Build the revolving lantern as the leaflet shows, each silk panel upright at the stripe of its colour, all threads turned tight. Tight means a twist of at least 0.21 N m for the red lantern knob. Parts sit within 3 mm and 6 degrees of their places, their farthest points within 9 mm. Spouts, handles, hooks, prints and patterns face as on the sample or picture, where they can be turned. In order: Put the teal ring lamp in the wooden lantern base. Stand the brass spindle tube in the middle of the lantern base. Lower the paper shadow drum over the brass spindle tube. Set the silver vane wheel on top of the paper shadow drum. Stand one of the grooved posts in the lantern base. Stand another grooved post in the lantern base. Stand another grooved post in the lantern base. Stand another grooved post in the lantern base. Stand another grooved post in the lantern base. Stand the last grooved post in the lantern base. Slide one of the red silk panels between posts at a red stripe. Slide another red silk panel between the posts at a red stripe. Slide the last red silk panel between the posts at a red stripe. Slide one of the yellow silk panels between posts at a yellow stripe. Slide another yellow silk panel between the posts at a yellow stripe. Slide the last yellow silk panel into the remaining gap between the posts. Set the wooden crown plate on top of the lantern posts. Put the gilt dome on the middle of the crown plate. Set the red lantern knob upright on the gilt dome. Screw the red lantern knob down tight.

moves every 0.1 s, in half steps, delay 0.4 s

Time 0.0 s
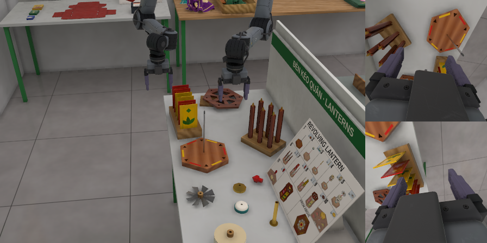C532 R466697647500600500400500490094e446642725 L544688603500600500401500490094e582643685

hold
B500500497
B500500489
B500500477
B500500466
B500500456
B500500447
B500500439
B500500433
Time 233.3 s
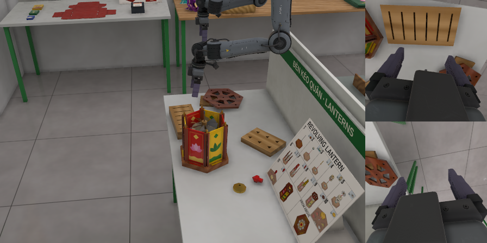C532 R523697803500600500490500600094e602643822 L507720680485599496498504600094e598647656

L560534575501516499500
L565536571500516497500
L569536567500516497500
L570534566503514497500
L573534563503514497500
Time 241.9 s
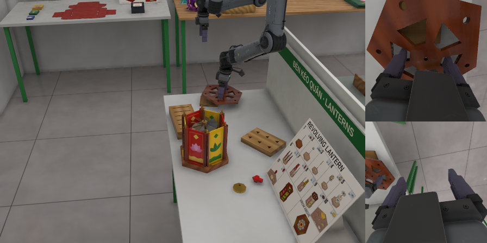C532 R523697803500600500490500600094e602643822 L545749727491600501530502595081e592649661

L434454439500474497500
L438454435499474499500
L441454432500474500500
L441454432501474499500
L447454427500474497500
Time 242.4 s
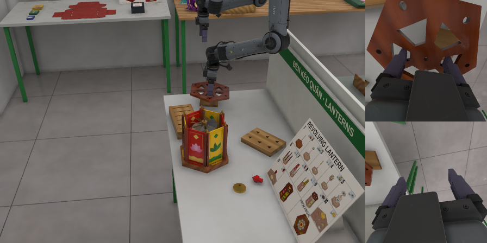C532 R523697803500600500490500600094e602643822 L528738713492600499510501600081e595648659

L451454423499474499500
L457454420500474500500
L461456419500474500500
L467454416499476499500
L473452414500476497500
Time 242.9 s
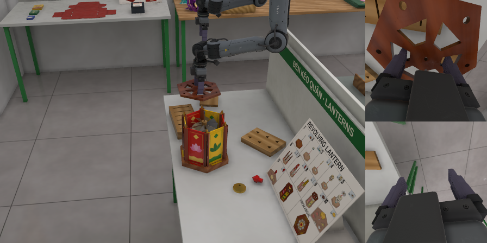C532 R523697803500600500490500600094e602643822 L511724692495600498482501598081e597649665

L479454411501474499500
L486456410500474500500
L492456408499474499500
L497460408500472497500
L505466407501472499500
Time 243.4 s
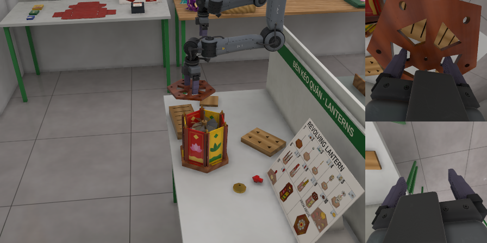C532 R523697803500600500490500600094e602643822 L502711669497600498459501591081e594650672

L512468406500474500500
L516470404500472500500
L520476403501472499500
L526484404501472499500
L532492404500472497500
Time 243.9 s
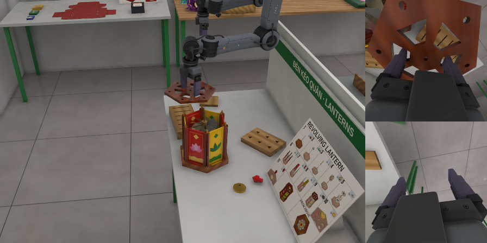C532 R523697803500600500490500600094e602643822 L501701643498600499437500577081e587650675

L537498407499472499500
L540500413500472500500
L533504432500478500500
L521506454500486500500
L511504476500494500500
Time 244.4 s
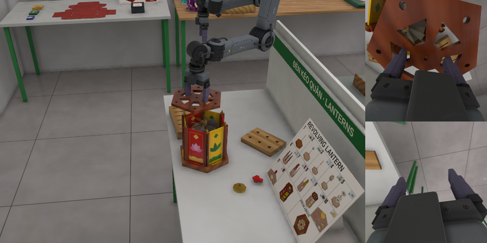C532 R523697803500600500490500600094e602643822 L508697616500600500418500557081e581649671

hold
hold
hold
hold
hold
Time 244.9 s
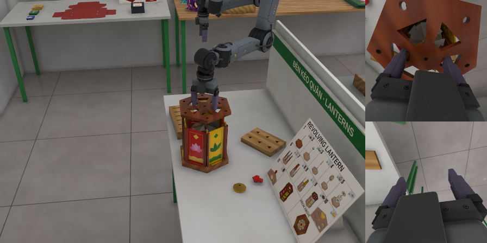C532 R523697803500600500490500600094e602643822 L515698603500600500411500545081e580648666

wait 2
L499502499
L499508499
L500510497
L500510497501498499500
L500510497
L499508499
L500510500
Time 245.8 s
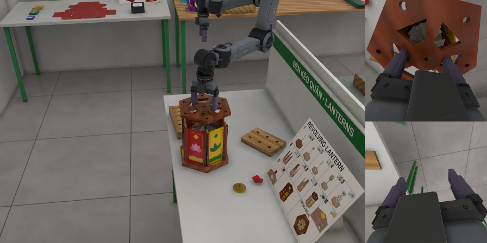C532 R523697803500600500490500600094e602643822 L515699603500600500411500545081e580648665

L500510500
L500510500
L500510500
L500510500
L500508500
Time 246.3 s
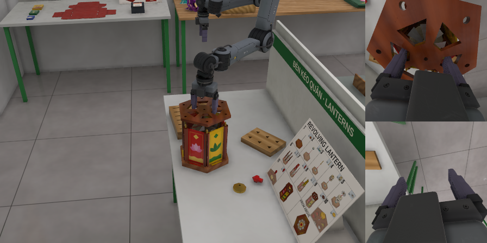C532 R523697803500600500490500600094e602643822 L515702602500600501410500544081e579648665

L500508500
L500510500
L500510500
L501510499
L501510499
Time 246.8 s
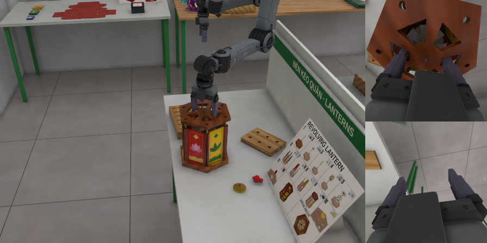C532 R523697803500600500490500600094e602643822 L515705602500600501410500544081e580648664

L500510500
L499510499
L500512500
L501512501
L500514503
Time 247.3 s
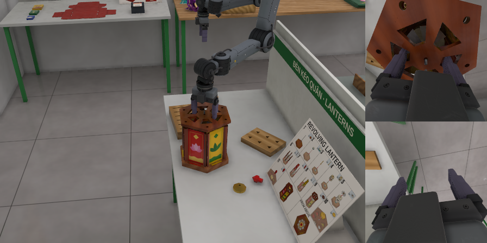C532 R523697803500600500490500600094e602643822 L515708602500600501410500544081e580648664

L500514500
L500510500
L500504500
hold
hold
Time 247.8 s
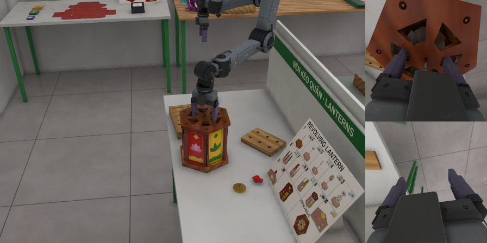C532 R523697803500600500490500600094e602643822 L515711602500600500410500544081e580648664

hold
hold
L501504501500500500510
L501504501500500500509
hold
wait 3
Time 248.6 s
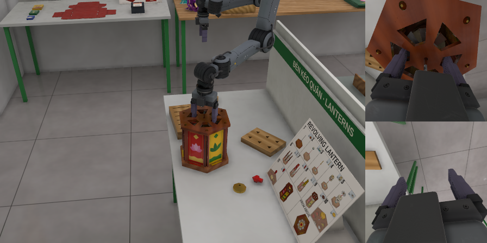C532 R523697803500600500490500600094e602643822 L515712602500600501410499544081e580648664

hold
hold
L500478500
L500454500500500500494
L499440499
L500436500
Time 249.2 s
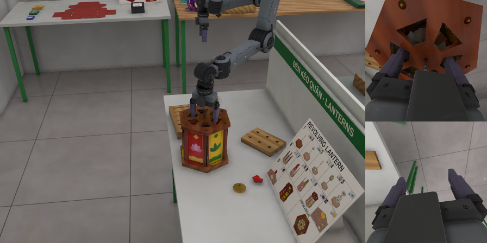C532 R523697803500600500490500600094e602643822 L515712602500600501410499544090e580648664

L500444500500500500494
L499458501500500500494e486498505
L499478501500500500494
L500494500500500500494
L501502499500500500494
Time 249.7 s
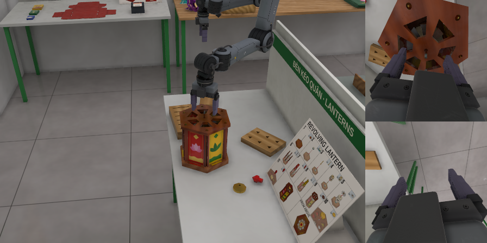C532 R523697803500600500490500600094e602643822 L515700602500600501410499544084e579648665

L501502499500500500496
L500500500
hold
B502499503
B507500510
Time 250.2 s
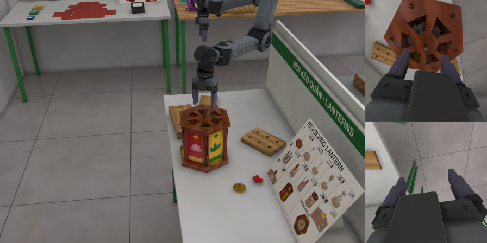C532 R523697803500600500490500600094e602643822 L515695602499600501410499544070e578648666

B514501521
B521502533
B528502544
B534503553
B539504560
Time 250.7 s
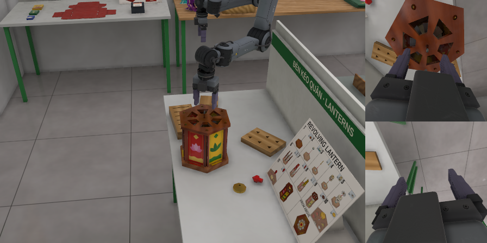C532 R520697802500600500488500599094e599643822 L516695601499600501409499542068e577648666

B544505566
B547505571
B548505575
B549506577
B549506576
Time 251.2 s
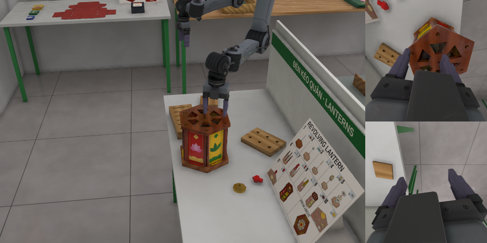C532 R491697781500600500469500595094e568643818 L526695583499600501403499524068e574648660

B549506575
B546505571
B542505565
B538504558
B533503551
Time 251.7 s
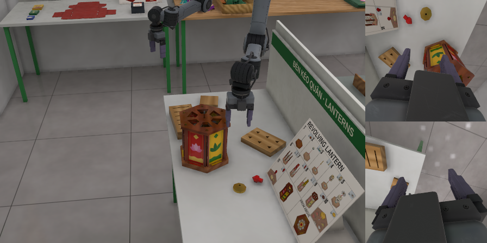C532 R457697741500600500443500582094e520643799 L547695562499600500400499495068e571648650

B527502542
L501502501501500499500 B520502531
B513501520
L501500501 B506500509
hold
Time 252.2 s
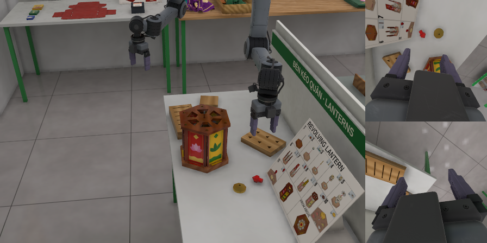C532 R438697704500600500426500567094e486643773 L567694550499600500404499472068e571648640

hold
hold
hold
hold
L493518501494508503500
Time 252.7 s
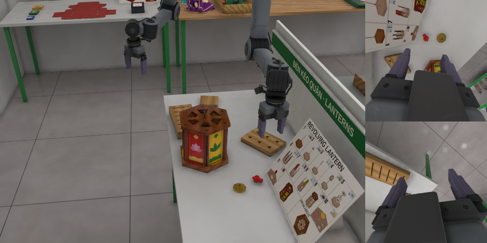C532 R436697695500600500422500563094e477643764 L572695548499600501405500467068e571648637

L486538502487516504500
L478558506483522505500
L471566504480526505500
L469570504478528506500
L471570504477530507500
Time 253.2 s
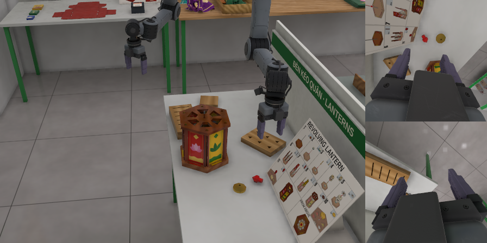C532 R436697695500600500422500563094e478643764 L571697548498600497404498471068e571648638

L471570504476528506500
L471568504476528503500
L471568504474528502500
L471568504474528502500
L470570506476526500500
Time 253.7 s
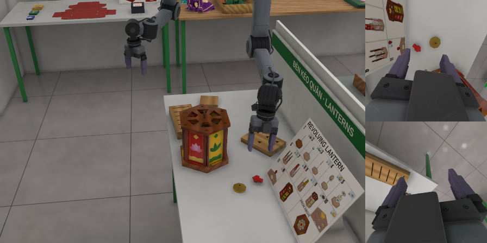C532 R436697695500600500422500563094e477643764 L564716549490597479401489498068e574650648

L471568504475526499500
L471566504472526499500
L474564504473524497500
L479552503479520498500
L484534501486514499500
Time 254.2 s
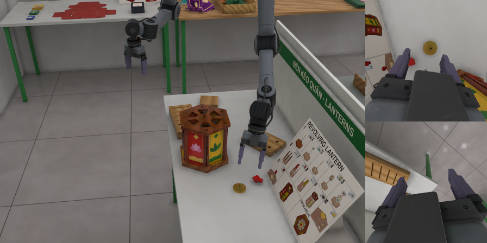C532 R436697695500600500422500563094e477643764 L555735550481590461404491526068e583649652

L494516500493506498500
hold
hold
hold
L496516490500500500494
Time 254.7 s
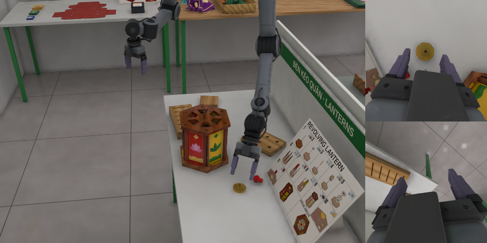C532 R436697695500600500422500563094e477643764 L550749551474582449410500544068e584649649

L490530480
L486532475
L490534480501500501500
L495528486
L495518488500500500500
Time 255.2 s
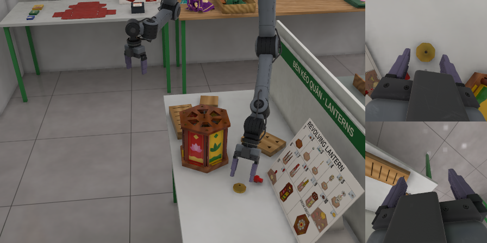C532 R436697695500600500422500563094e478643764 L549752550475582449410500544068e583649646

hold
hold
hold
hold
L499500499500500500494
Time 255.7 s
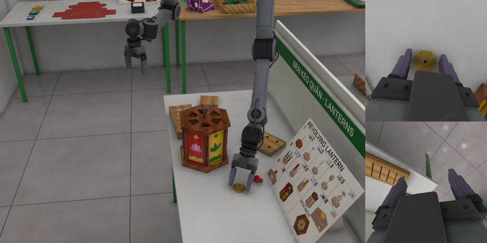C532 R436697695500600500422500563094e478643764 L547759545474582449410500544062e578647633

hold
hold
hold
L500500500500500500494
hold
L500500500500500500494
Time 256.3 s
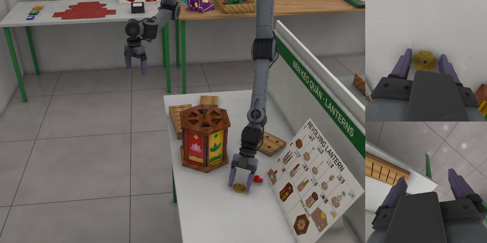C532 R436697695500600500422500563094e478643764 L547759545474582449410500544062e577647633

hold
L500500500500500500494
hold
L500500500500500500494
hold
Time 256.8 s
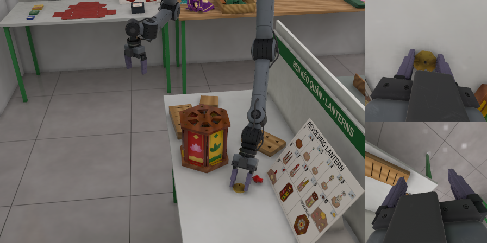C532 R436697695500600500422500563094e478643764 L547759545474582449410500544049e577647633

hold
L500478500
L497454503500502500500
L485434513500506500500
L472420520500508500500
L465410524500510500500
L463406525499512501500
L462404526499512501500
L462406529500512500500
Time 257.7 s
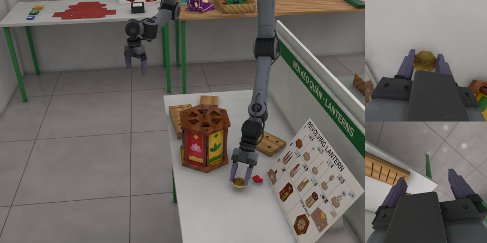C532 R436697695500600500422500563094e477643764 L546752546474582449411500545048e581649642

L462406532500514500500
L464406532500514500500
L463410536501514501500
L457418545501516501500
L452440563500520500500
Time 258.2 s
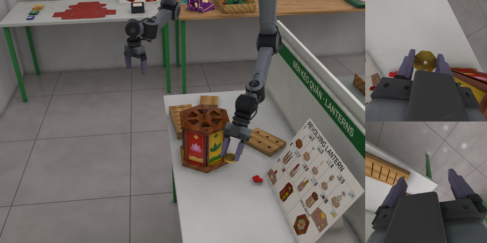C532 R436697695500600500422500563094e477643764 L536724554468582452417500555048e587649658

L447464581500526500500e504492543
L450476594500528500500e508488547
L456480597500528500500
L464484600501528501500
L471488599501528501500
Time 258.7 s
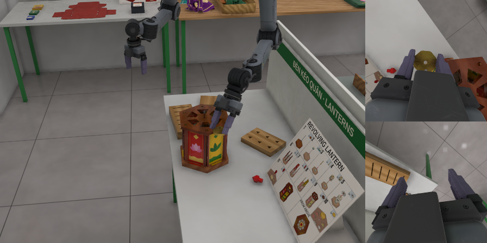C532 R436697695500600500422500563094e477643764 L526702564462582457424500566048e589647667

L481496580500522500500
L490504555500516500500
L496504528
hold
hold
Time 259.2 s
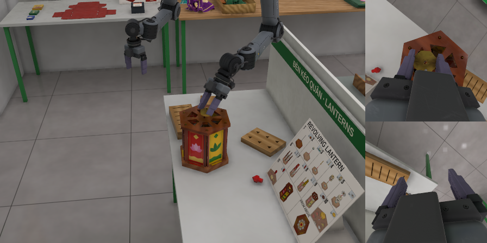C532 R436697695500600500422500563094e478643764 L513695593452582469446500584048e594643680

hold
hold
hold
hold
L501502499
hold
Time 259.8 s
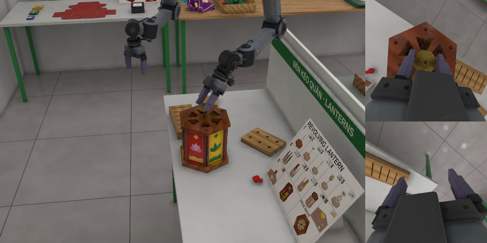C532 R436697695500600500422500563094e478643764 L512696601450582473452500588048e597641683

L500500500
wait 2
L500502500500502500500
L500506500
L499510499
L499512499
L500510500
L500510500
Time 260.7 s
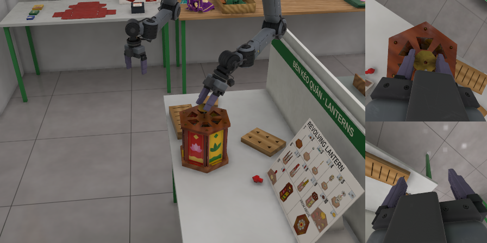C532 R436697695500600500422500563094e478643764 L512696601449582473453500588048e597641683

L500512500
L500512500
L500510500
L500510500
L500512500
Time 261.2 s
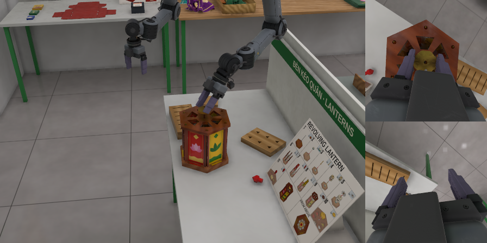C532 R436697695500600500422500563094e478643764 L512699601449582473453500588048e597641682

L500512500
L500508500
L500504500
hold
hold
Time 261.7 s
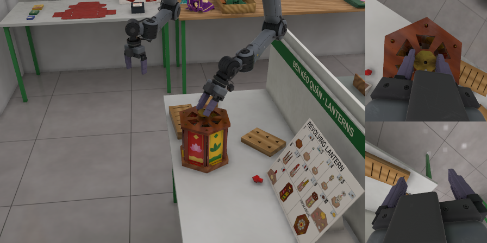C532 R436697695500600500422500563094e478643764 L512702601449582473453500588048e597642682

L500508500
L500518500
L500518500
L500512500500500500514
hold
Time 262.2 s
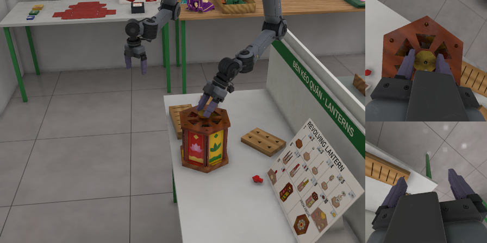C532 R436697695500600500422500563094e478643764 L512704601449582473453500588048e597642682

hold
hold
hold
hold
hold
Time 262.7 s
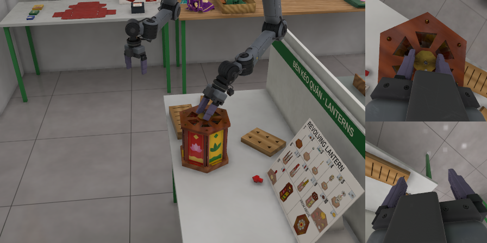C532 R436697695500600500422500563094e478643764 L512707601449582473453500588048e597642681

hold
L514484506
L524466511500500500494e513488523
L515458511499498501500
L493456501498494504500
L458470484498492504500
L428486468497488506500
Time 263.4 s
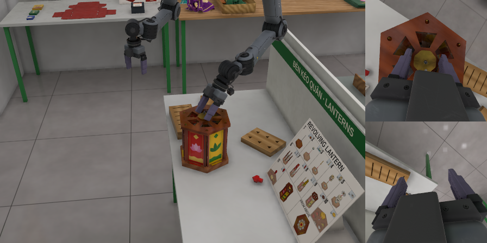C532 R435697695500600500422500563094e478643764 L513706601449582473453500588062e598641682

L414496462495486507494
L421506466494488505500
L440506473496490504500
L458504481497494503500
L479502492
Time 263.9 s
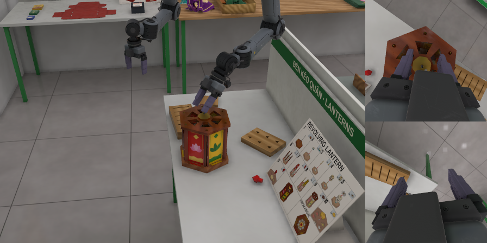C532 R436697695500600500422500563094e478643764 L507697599448580469448500585056e594642683

hold
hold
hold
L507496478497504494500
L513492455497510484500
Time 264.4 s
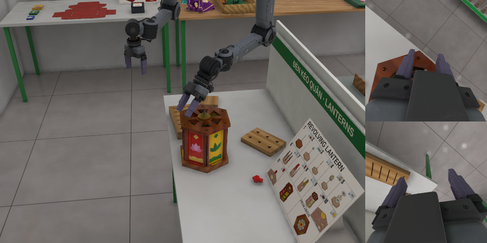C532 R436697695500600500422500563094e477643764 L492698592448577462441500581050e584646677

L519488437494516476500
L522486429493520471500
L528486423493520471500
L532486425493522471500
L539490427494522470500
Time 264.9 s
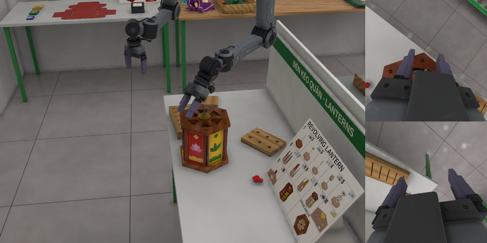C532 R436697695500600500422500563094e478643764 L493697590450578463443503582050e584647672

L543496428497522470500
L548508434497522470500
L555522442499524472500
L566540451500524470500
L571556460501524472500
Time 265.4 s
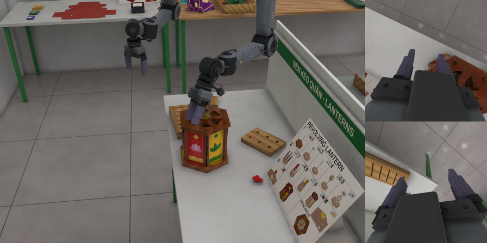C532 R436697695500600500422500563094e478643764 L502694568467588465466523591050e581649652

L575568470503524473500
L578572478503524473500e534490466
L580572490503524473500
L581572500506524473500
L583572505507524475500
